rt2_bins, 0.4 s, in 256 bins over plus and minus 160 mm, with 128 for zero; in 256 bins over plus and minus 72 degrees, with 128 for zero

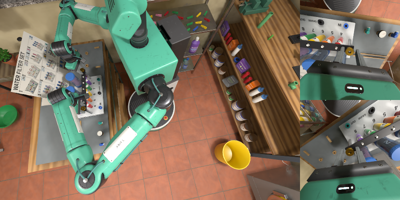R 404 -221 1063, 0 0 -100, 57 82 0, 37. L 476 40 1064, 0 0 -100, 31 95 0, 36. Base. Camera 190 402 1836, -12 -29 -95, -90 43 -1

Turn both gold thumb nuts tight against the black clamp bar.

0 128 128 129 128 128 211 169 128 128 128 128 128 212 170 128 128 128
